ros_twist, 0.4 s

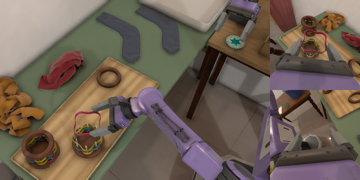R 384 -236 1091, 12 75 -65, 90 -36 -25, 94. L 697 250 968, 75 38 -54, 45 -89 0, 85. Camera 419 622 1796, 21 -54 -82, -91 -41 4

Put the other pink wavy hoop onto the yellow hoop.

right_twist: {linear: {x: 0.000, y: 0.000, z: 0.000}, angular: {x: 0.00, y: 0.00, z: 0.00}}
right_gripper: {position: 0.094}
left_twist: {linear: {x: 0.005, y: 0.010, z: -0.018}, angular: {x: 0.00, y: 0.01, z: 0.03}}
left_gripper: {position: 0.079}
